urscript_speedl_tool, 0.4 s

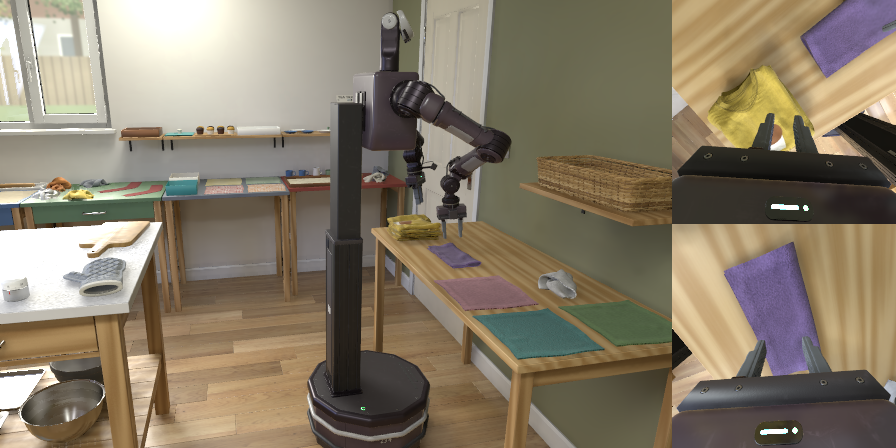R 470 578 1914, 11 99 1, 99 -11 -3, 50. L 371 493 2149, 18 98 -5, -46 4 -89, 26. Base. Camera 676, 0 27 96, 100 0 0

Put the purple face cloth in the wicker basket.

speedl(in_tool([0.001, 0.001, 0.017, -0.05, 0.02, -0.72]), a=5) # right
rq_move(138) # right
speedl(in_tool([0.000, 0.000, 0.000, 0.00, 0.00, 0.00]), a=5) # left
rq_move(194) # left
set_base([0.000, 0.000, 0.000])
